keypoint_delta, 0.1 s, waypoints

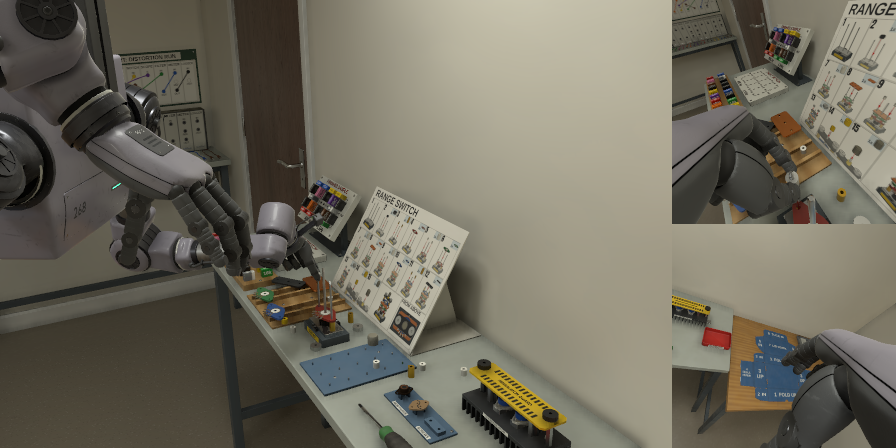R -163 237 599, 0 100 0, 99 0 -11, 96, tips 15 -12 123, 26 105 124, 5 106 125, -16 106 122, -40 102 103. L -75 611 1386, 42 90 8, 25 -3 -97, 1, tips 15 -34 125, 21 -58 126, 5 -44 68, -12 -41 60, -27 -39 54. Base. Camera 752, -1 33 94, 100 4 0

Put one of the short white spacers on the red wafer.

R500500500 L500560500499500504501500496t501495499i500505498m500500500r500500500l500500500 B500500500
